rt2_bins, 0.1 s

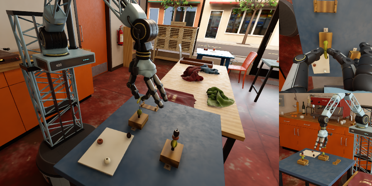R 778 -10 156, 0 1 -100, 99 15 0, 7, tips 0 -17 176, 30 110 168, 0 14 178, -30 111 168. Camera 1098 -504 472, -49 74 -46, 82 57 6

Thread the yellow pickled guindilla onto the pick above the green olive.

0 128 128 128 128 128 128 255 128 128 128 128 128 128 128 128 128 128 128 128
